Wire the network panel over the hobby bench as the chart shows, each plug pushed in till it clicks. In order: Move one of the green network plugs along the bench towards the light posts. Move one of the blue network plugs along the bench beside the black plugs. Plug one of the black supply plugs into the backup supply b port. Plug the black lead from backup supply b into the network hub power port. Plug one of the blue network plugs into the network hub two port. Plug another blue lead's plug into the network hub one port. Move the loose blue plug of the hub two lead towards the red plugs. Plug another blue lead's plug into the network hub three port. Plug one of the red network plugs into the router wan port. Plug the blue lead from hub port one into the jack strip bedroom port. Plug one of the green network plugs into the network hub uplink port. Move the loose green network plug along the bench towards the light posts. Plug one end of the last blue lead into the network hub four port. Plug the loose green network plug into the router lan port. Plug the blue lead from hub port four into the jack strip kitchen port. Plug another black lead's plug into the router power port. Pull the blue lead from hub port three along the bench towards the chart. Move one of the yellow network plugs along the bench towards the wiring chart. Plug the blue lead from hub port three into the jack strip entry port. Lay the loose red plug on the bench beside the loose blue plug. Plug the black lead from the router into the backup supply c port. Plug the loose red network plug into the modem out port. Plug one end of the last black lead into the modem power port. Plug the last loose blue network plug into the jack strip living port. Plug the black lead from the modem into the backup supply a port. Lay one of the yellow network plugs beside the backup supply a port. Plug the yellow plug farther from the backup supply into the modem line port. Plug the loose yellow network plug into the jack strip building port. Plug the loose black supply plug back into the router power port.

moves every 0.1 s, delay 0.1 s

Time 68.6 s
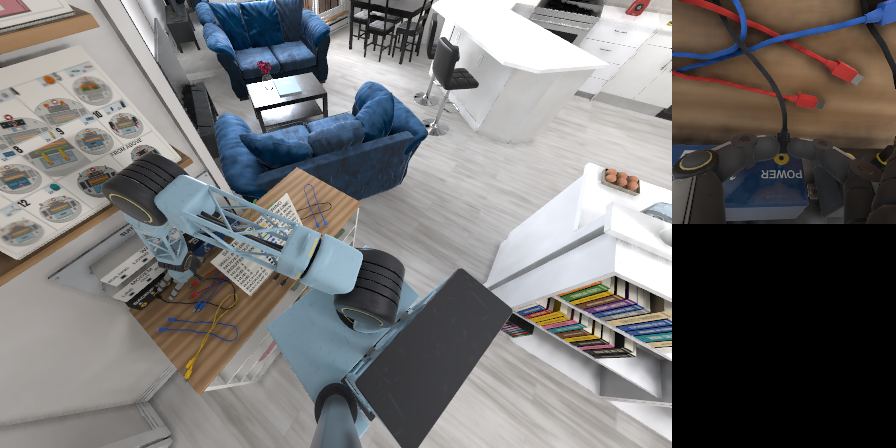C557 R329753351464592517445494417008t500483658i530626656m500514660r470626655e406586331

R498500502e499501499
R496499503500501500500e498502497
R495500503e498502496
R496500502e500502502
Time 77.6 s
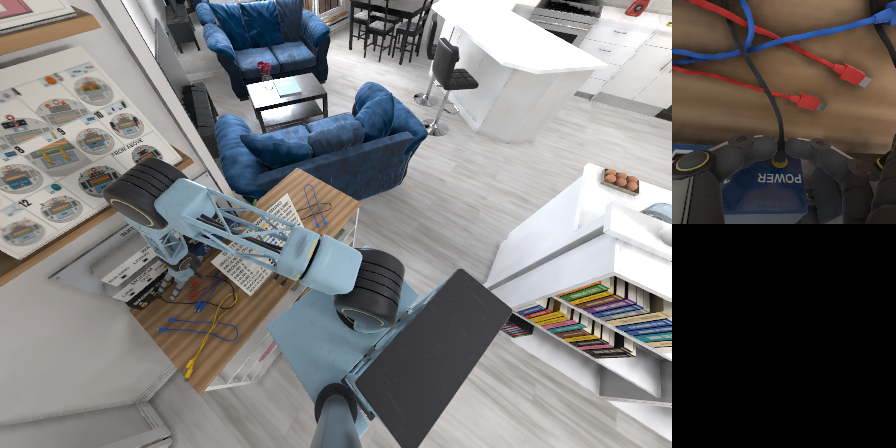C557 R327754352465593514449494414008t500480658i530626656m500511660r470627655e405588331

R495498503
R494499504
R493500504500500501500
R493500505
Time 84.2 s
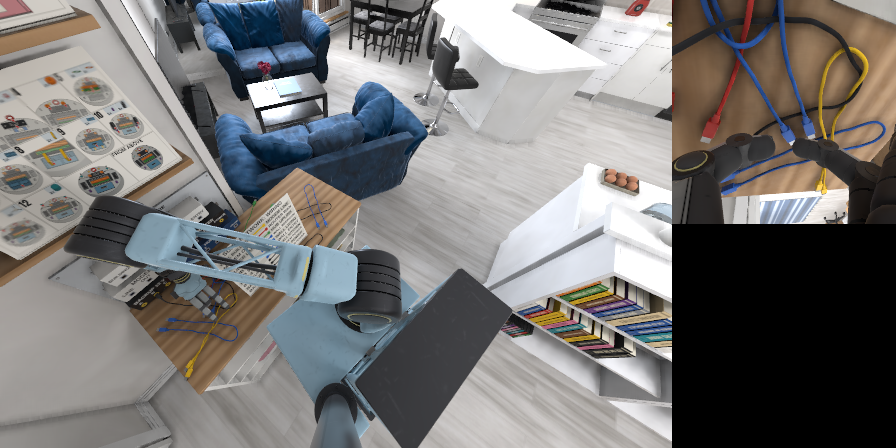C557 R348755317506595470588481457018t500478658i530625657m500519660r470625657e399592307

R486497498499500500500
R494499499
hold
hold
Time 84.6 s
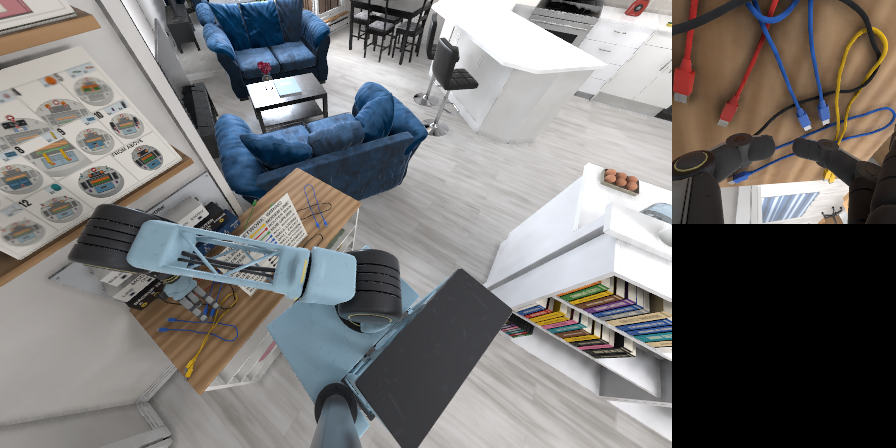C557 R343754316507595469588480458018t500478658i530625657m500519660r470625657e398594306

hold
R504502500499497502500
R508505499497493505500
R512509499496490507500e505497527
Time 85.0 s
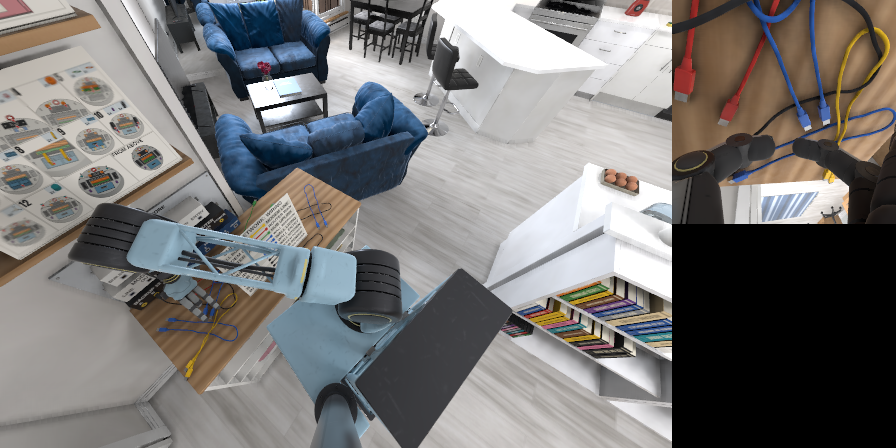C557 R344754316505595468590482461018t500478658i530625657m500519660r470625657e399593309

R514511499495487508500
R515513498495487508500
R513515498495488507500
R511516498495491505500
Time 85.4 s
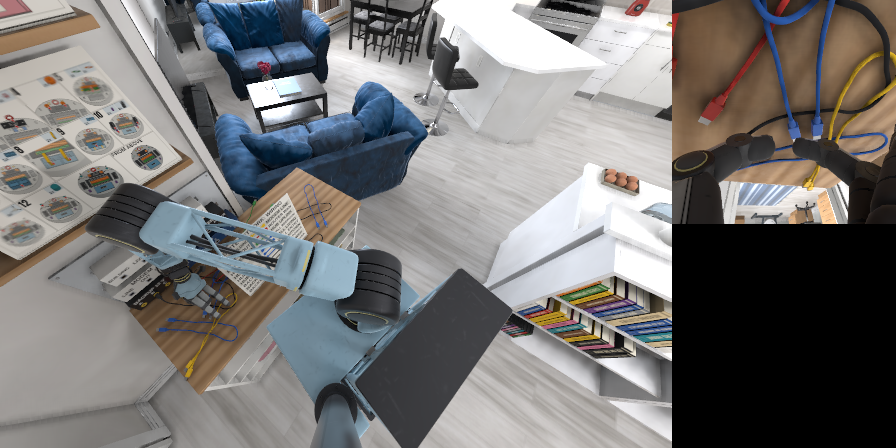C557 R350759315501593462597491479018t500478658i530625657m500519660r470625657e401594322

R507515499497494504500
R504511499498497502500
R502508499499499501500
R500506500
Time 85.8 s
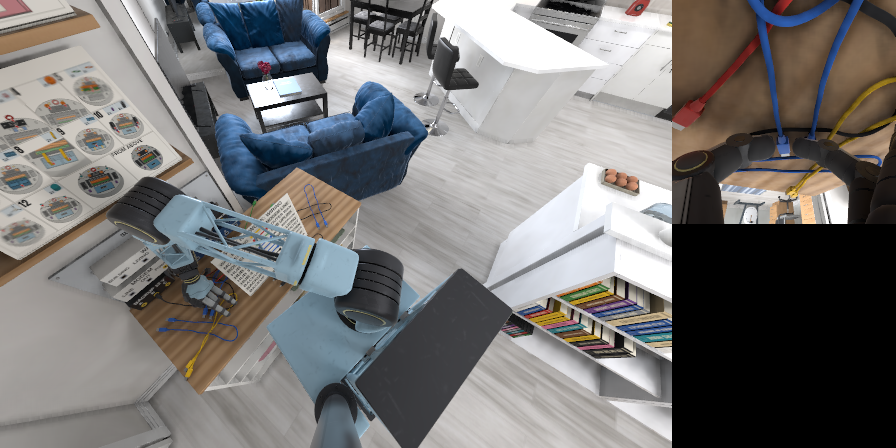C557 R352765314500591458599494488018t500478658i530625657m500519660r470625657e401599327

R500504501
hold
Rm500500501
R501502500t500500501i500498501
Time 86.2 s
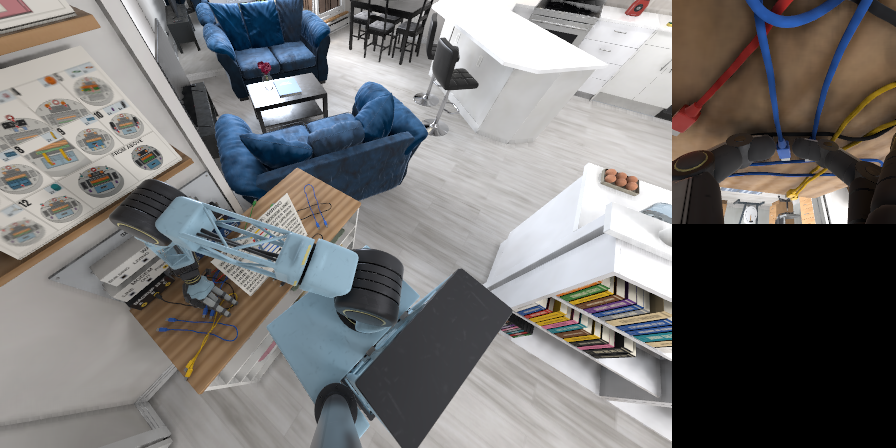C557 R352766314500591459599494488017t500479657i530626656m500519660r470625657e401600326

hold
hold
R501502499i500498502
R501502498
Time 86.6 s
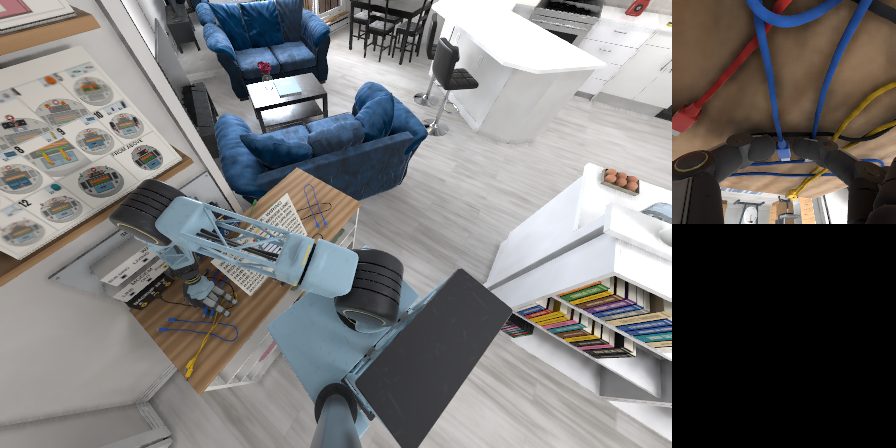C557 R352766314500591459599494488017t500479658i530626655m500519660r470625657e401599326

Ri500497503
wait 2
Rt500503500i500498502m500497500
Rt500505500i500499501m500495500
R501503499m500495500
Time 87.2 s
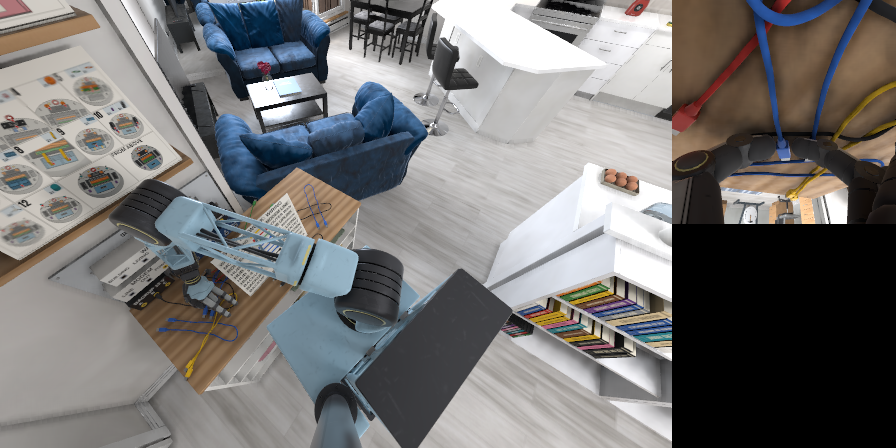C557 R352766314500591459599494488015t500479658i530626656m500517660r470625657e401599326

Rt500499500m500495500
Rm500495500
Rm500495500
Rt500503499i500497503m500496497
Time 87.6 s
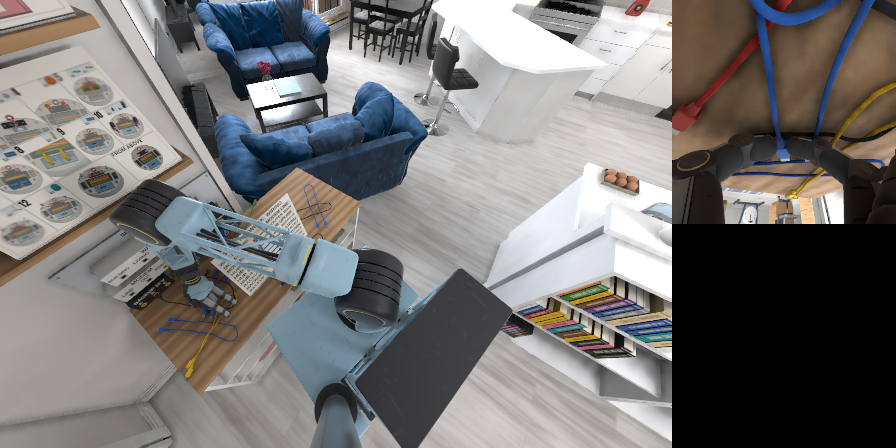C557 R352766314500591459599495488009t500480657i530627655m500512660r470625657e401600326

R501502499t500510496i500494506m500486491r500496503
Rt500516492i500493506m500478484r500492506
Rt500518491i500493506m500475483r500492506
Rt500518490i500493506r500492506
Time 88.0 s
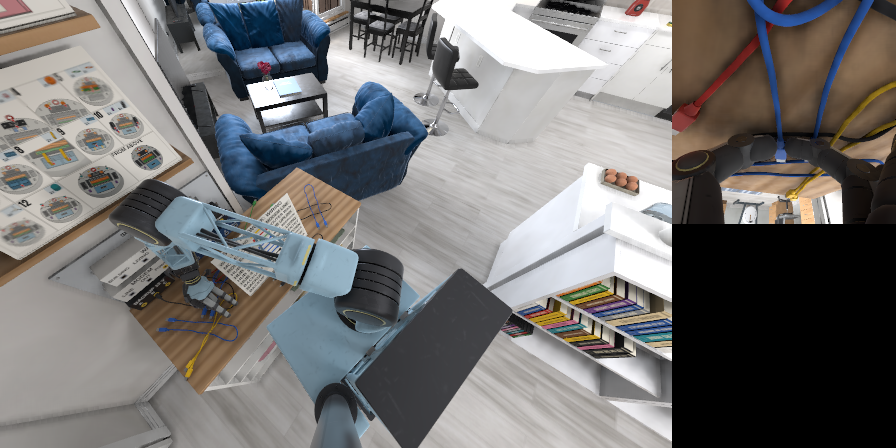C557 R352766314500591459599494488007t500480658i530625657m500511660r470619662e401599326

R501502499i500493506r500492506
Rt500519489i500493506m500474482r500492505
Ri500493506r500492505
Ri500493506r500492505
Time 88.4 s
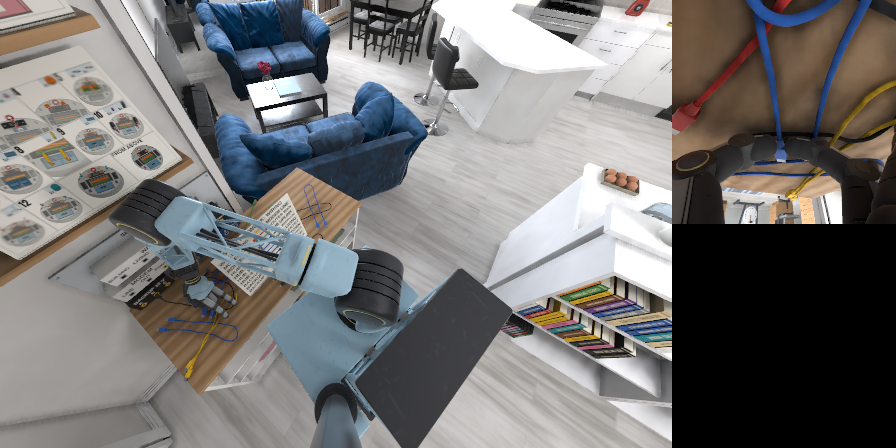C557 R352766314500591459599494488007t500480659i530624658m500511660r470610668e401599326

Ri500493506r500492505
Rr500492505
Rt500520488r500492504
R501502499
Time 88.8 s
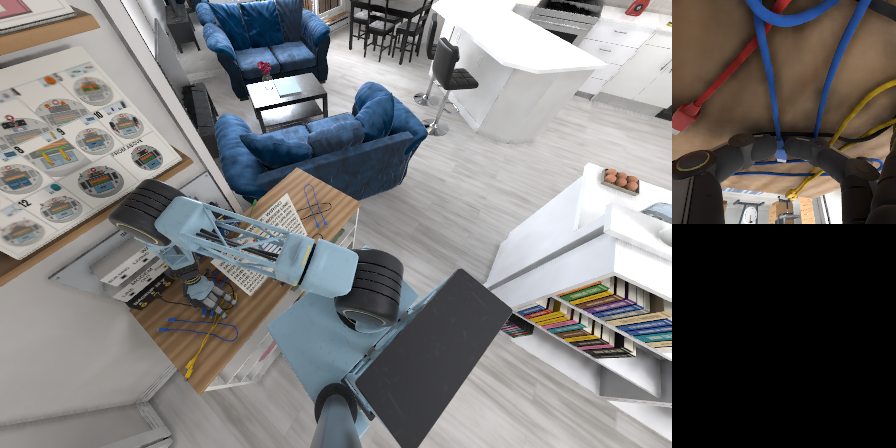C557 R352766314500591459599494488007t500480659i530624658m500510659r470600674e401599326

R501500499
R501496498i500493506r500497501
R500490499
R499483499t500521487i500492506m500474483
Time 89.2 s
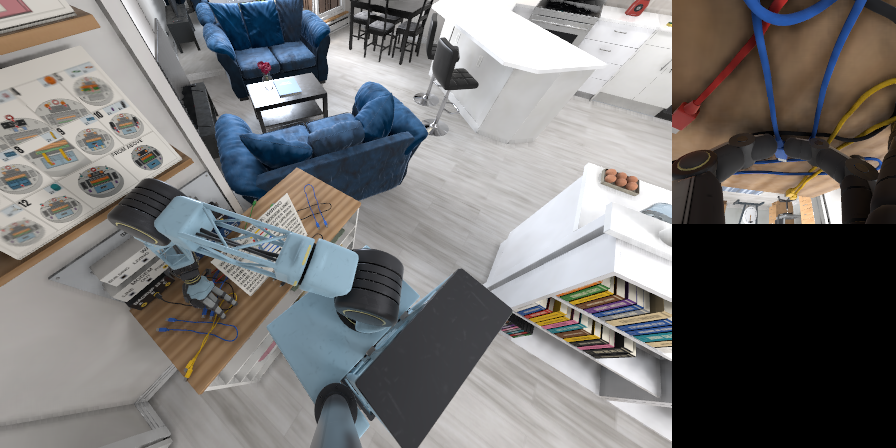C557 R353765314500591459599494488006t500480660i530621660m500510659r470596676e401598326

R500479500t500521486i500492506
R501482500i500492506
Rt500523484i500492505m500481490
Rt500520486m500486495r500501500
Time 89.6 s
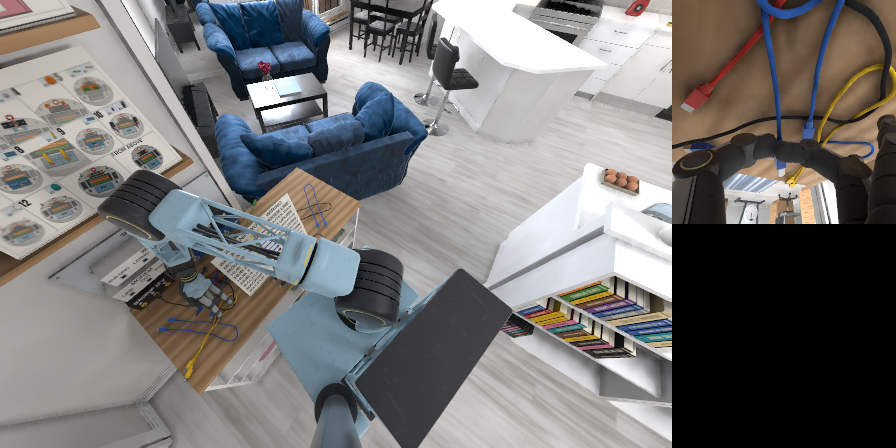C557 R352757314499591459599495487000t500481661i530611668m500500651r470594676e402591325

Rt500517488i500497502m500490498
Rt500514491i500494503m500494501r500498501
R498501499t500513492m500496502r500498501
R494505498500500499500i500497502
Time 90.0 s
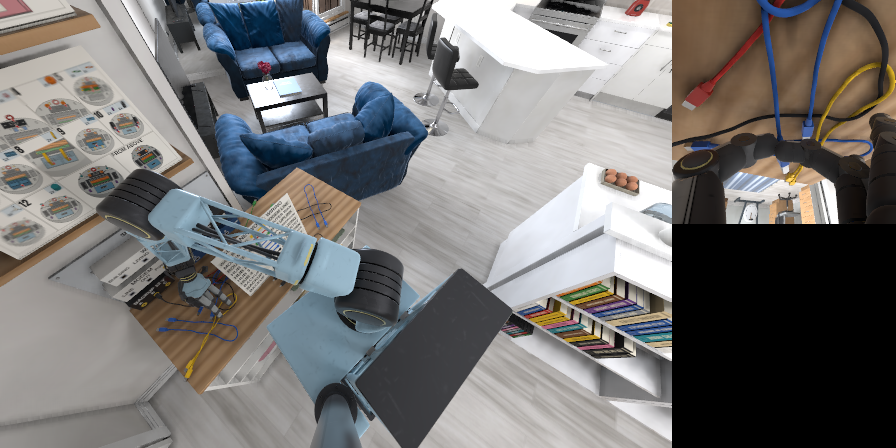C557 R352757313500591459599495488000t500481662i530603673m500500653r470594677e402592325

R490510497500500498500i500496502m500495501
R488515497500500498500t500514491i500497501r500501500
R490515498i500499500
R494511499i500499500
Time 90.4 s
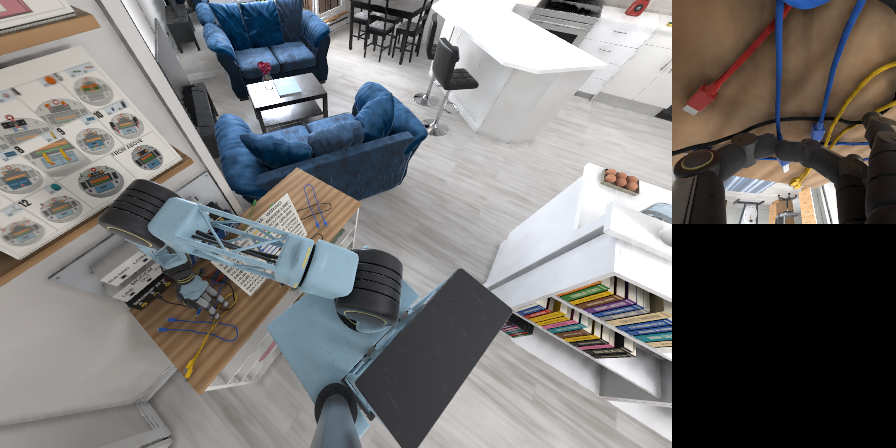C557 R348762312502591458599492488000t500481662i530598675m500501654r470594677e400599322

R498506499i500497501m500494500
Rt500516489i500495502m500492498
Rt500517488i500494503m500489496r500500499
Rt500518487i500494503m500486493
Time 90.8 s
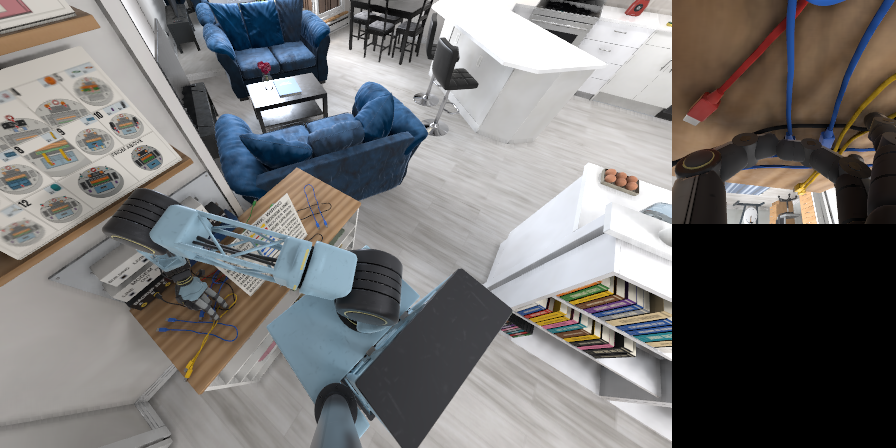C557 R347764312503591459599491488000t500483662i530601673m500501655r470595677e399601321

Rt500520486m500483491
Rt500521484m500480488
hold
R500500500500500500500
hold
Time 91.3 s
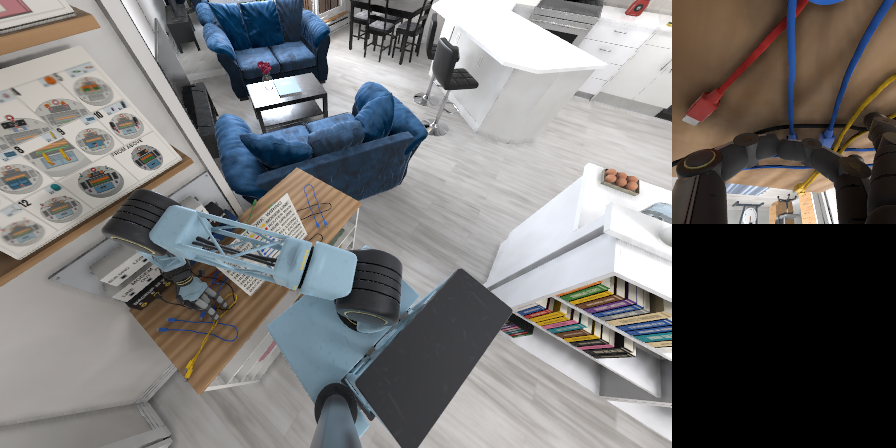C557 R347764312504591459599491488000t500484661i530600673m500502655r470594676e399601320

hold
hold
hold
Rt500521485i500496502
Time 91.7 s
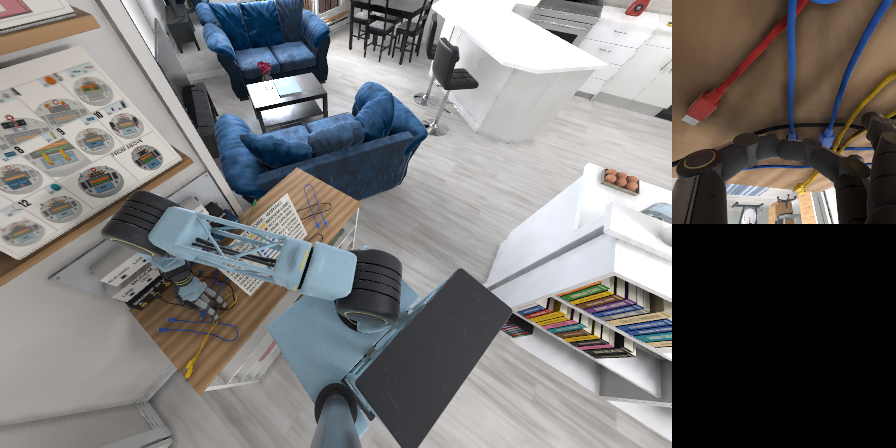C557 R347764312504591459599490488000t500484661i530599674m500502655r470594676e399601320

Rt500517487i500501500m500485491r500505498
Rt500506492i500513493m500501499r500517491
Rt500494498i500513492m500517504r500524486
Rt500491497i500521485m500520505r500521486
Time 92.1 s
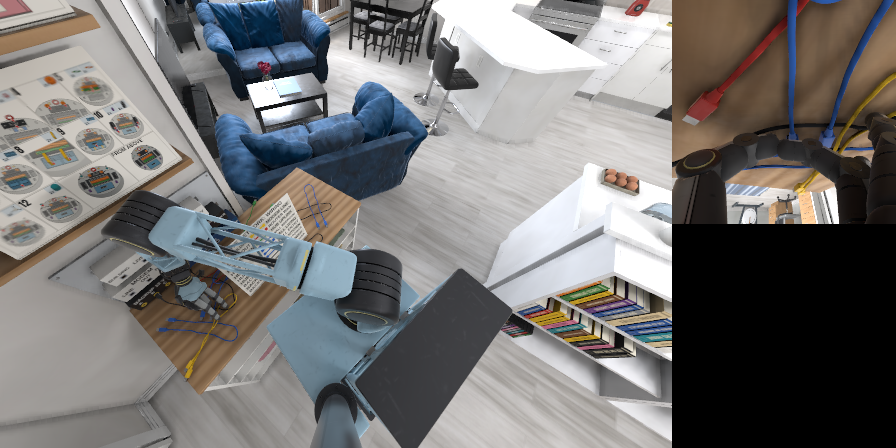C557 R347764312504591459599490488000t500484659i530608670m500505655r470609668e399601320

Rt500491499i500515489r500514489
Ri500512491r500508493
R500499500
hold
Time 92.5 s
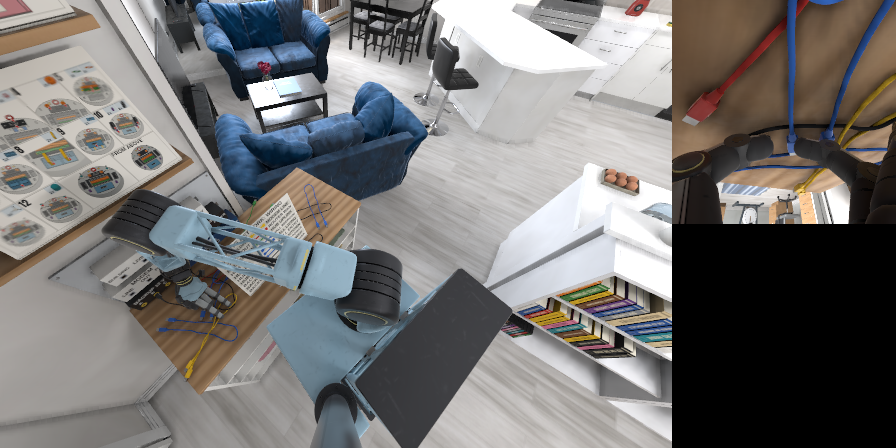C557 R347764312503591459599491488022t500476658i530624658m500521660r470623658e399601320

hold
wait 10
R502500500500496501500t500502500m500498500
R504500500500492501500t500504499i500499500m500497499r500499501
R506500499500488502500t500502500i500500499m500499500r500501500
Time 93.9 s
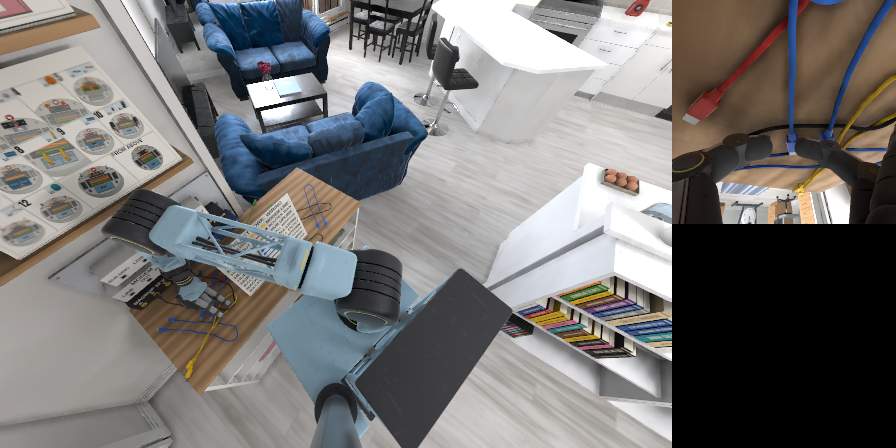C557 R347764312504591459599492490023t500475658i530625657m500522660r470624657e399601320

R507501498500486502500t500502500i500500499m500497499r500500501
R506502499500489501500t500504498i500499500m500493497r500494505
R503503499500494501500t500500501i500505496m500499500r500499501
R501503500t500499501i500508493m500502502r500503497
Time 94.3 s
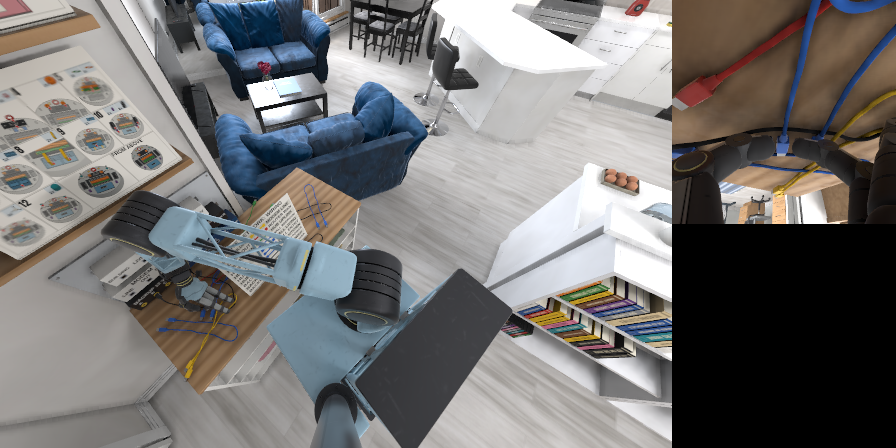C557 R350764312509591460600494508016t500478657i530619662m500518659r470623659e399601320

R500503500m500504502r500505496
R500502500i500504496r500504496
hold
Ri500501499
